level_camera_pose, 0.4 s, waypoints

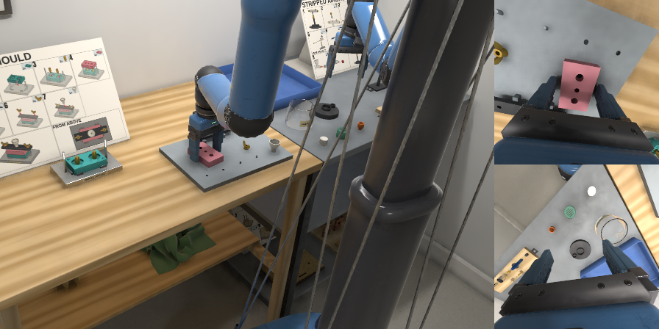R 369 646 1504, 0 100 0, -99 0 -16, 94. L -39 810 1245, 0 100 1, -71 1 -71, 74. Base. Camera 844, 5 56 83, 100 -10 0
R592662626500600500401500484094 L490703561500600501429501429074 B500500500

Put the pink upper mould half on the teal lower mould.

R592661626 L490702561500600500429500429016
